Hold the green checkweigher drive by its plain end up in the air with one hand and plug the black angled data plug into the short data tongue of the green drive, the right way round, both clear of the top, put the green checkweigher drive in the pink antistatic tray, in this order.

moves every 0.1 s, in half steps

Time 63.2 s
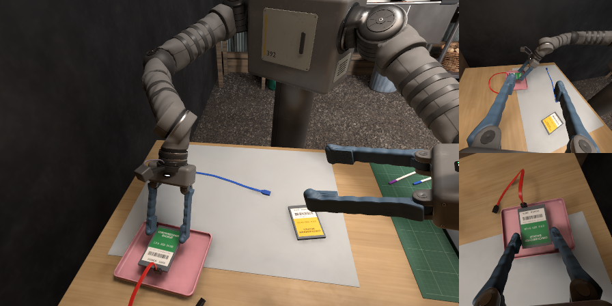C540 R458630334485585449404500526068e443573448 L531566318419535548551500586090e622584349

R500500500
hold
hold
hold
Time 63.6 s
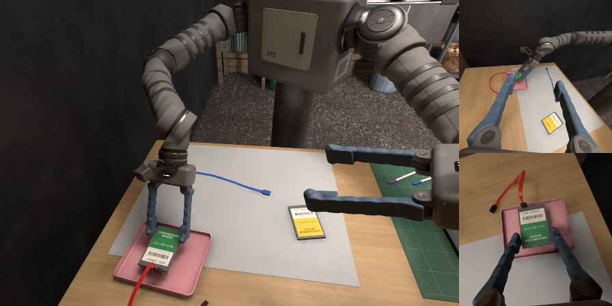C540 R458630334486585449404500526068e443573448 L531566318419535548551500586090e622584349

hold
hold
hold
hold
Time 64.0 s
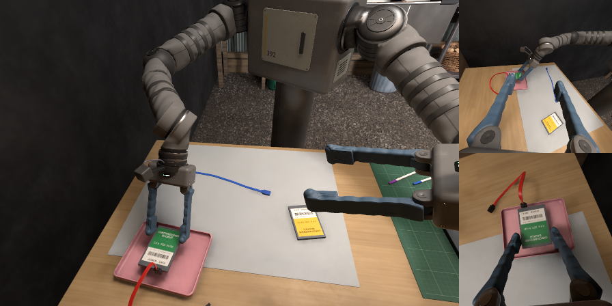C540 R458630334486585449404500526068e443573448 L531566318419535548551500586090e622584349

hold
hold
hold
hold
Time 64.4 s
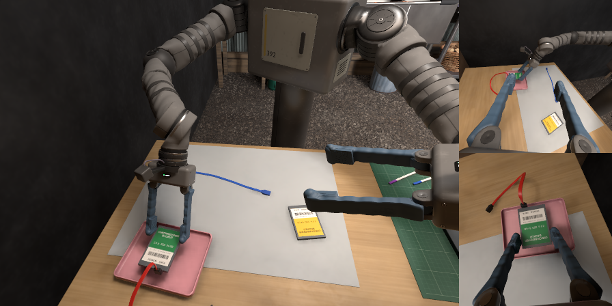C540 R458630334486585449404500526068e443573448 L531566318419535548551500586090e622584349

hold
hold
hold
hold
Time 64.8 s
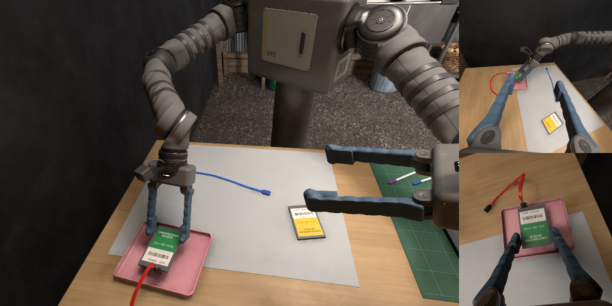C540 R458630334486585449404500526068e443573448 L531566318419535548551500586090e622584349

hold
hold
hold
hold
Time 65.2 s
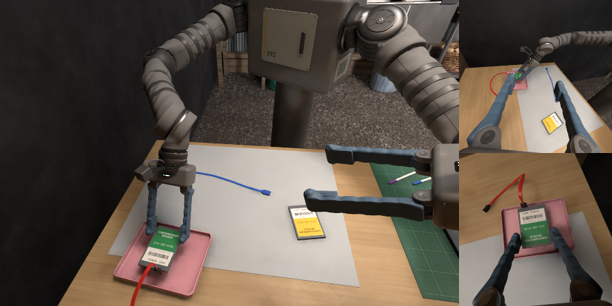C540 R458630334486585449404500526068e443573448 L531566318419535548551500586090e622584349

R500506500
R500514500
R500528500
R497538499500498500500
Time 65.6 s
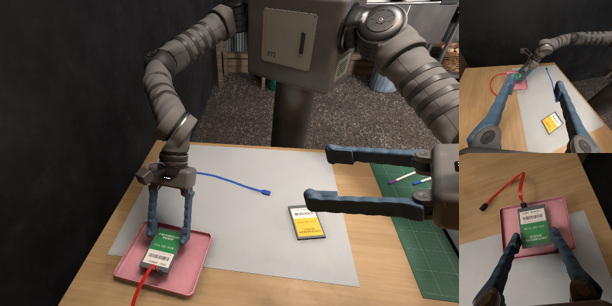C540 R458633334486585449404500526068e443574448 L531566318419535548551500586090e622584349

R497540499
R497534499
R500524500
R500514500
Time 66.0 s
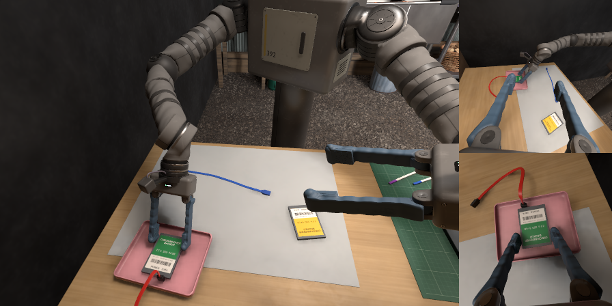C540 R458638334486585449403500525068e444577448 L531566318419535548551500586090e622584349

R500506500
hold
hold
hold
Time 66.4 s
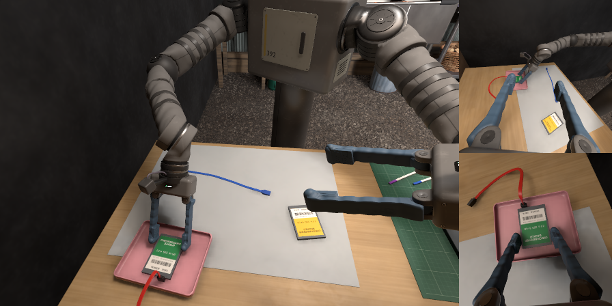C540 R458639334486585448403500526068e444577448 L531566318419535548551500586090e622584349

R500502500500500500514
hold
hold
hold
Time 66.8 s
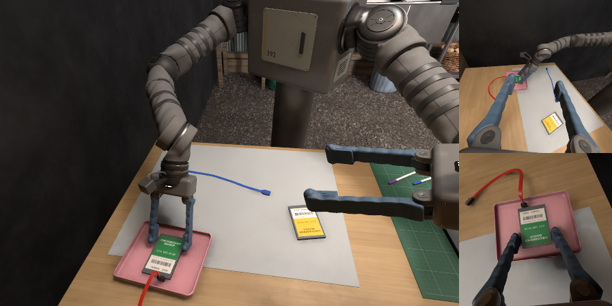C540 R458639334486585448403500525082e444577448 L531566318419535548551500586090e622584349

hold
hold
R500498500
R500490500
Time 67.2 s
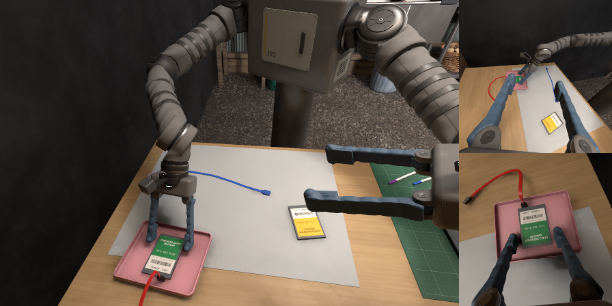C540 R458639334486585449403500526083e444577448 L531566318419535548551500586090e622584349

R501476502
R502454504
R503436512
R507422532
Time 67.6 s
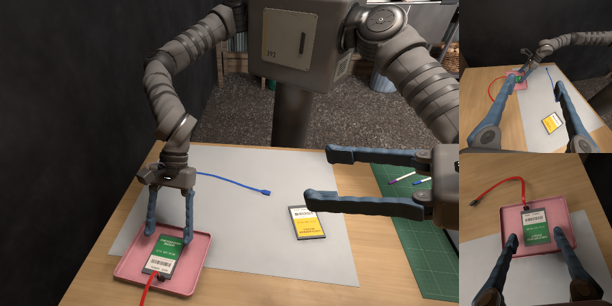C540 R458633335486584448403500525083e443574448 L531566318419535548551500586090e622584349

R512416554
R518414573502500499500
R521414585
R523416590
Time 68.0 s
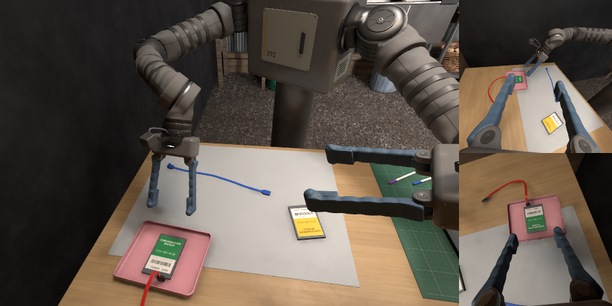C540 R462617347486584448403500526083e435566454 L531566318419535548551500586090e622584349

R522422586
R517438571
R513456551
R506476530
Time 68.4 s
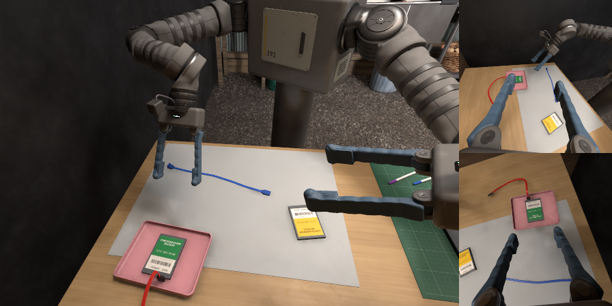C540 R465607358486584448403500526083e429559461 L531566318419535548551500586090e622584349

hold
hold
R500500500
hold
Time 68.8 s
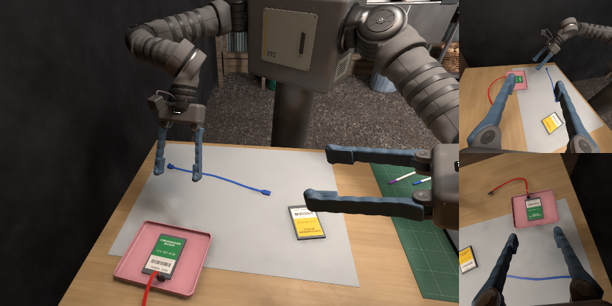C540 R465606359486585449403500526083e428558462 L531566318419535548551500586090e622584349

hold
hold
hold
hold
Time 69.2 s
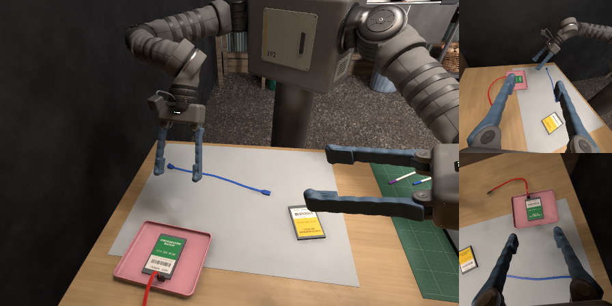C540 R465606359486585449403500526083e429558462 L531566318419535548551500586090e622584349

hold
hold
hold
hold
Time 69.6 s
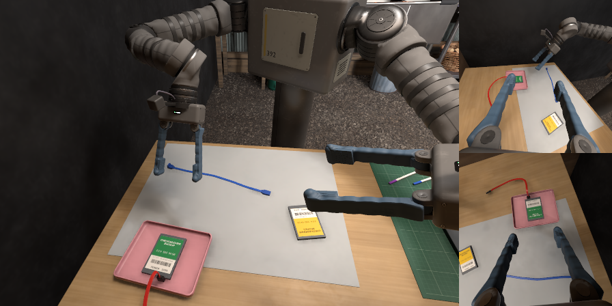C540 R465606359486585449403500526083e429558462 L531566318419535548551500586090e622584349

hold
hold
hold
hold
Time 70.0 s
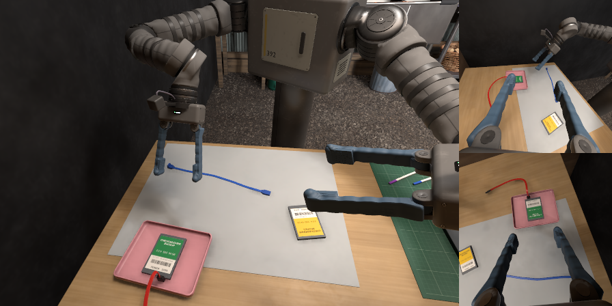C540 R465606359486585449403500526083e429558462 L531566318419535548551500586090e622584349

hold
hold
hold
hold
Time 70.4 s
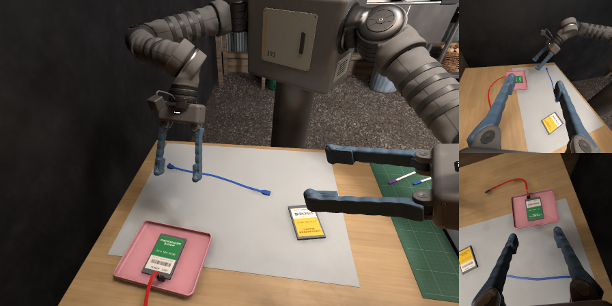C540 R465606359486585449403500526083e429558462 L531566318419535548551500586090e622584349

hold
hold
hold
hold
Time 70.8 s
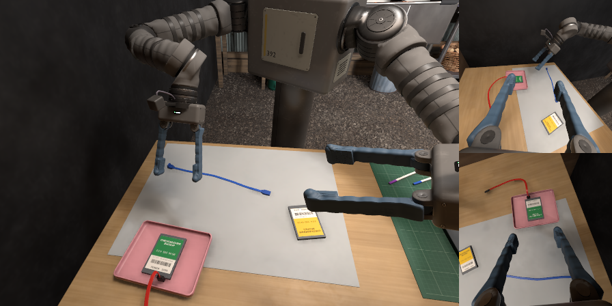C540 R465606359486585449403500526083e429558462 L531566318419535548551500586090e622584349

hold
hold
hold
hold
